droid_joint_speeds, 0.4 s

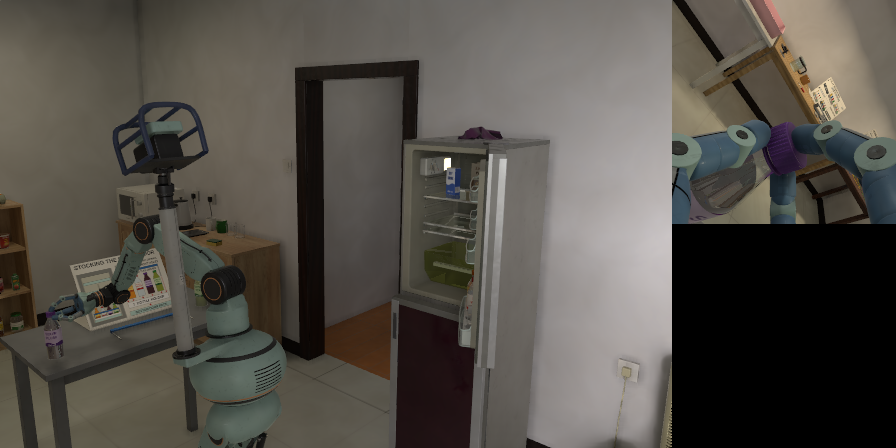R joints -12 52 91 -80 -78 89, 522 368 1000, 4 100 -7, 86 0 50, 21, tips 0 -18 146, 11 7 146, -20 11 146. Torso joints 290. Base. Camera -1555 1153 1761, 64 -74 -21, -75 -66 0

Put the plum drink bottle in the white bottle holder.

[0.25, -0.29, 0.42, -0.05, -0.09, -0.20, 0.96, 0.000, 0.000, 0.000, 0.000, 0.000, 0.000, 0.000, 0.000, 0.000, 0.000, 0.000, 0.000, 0.000]
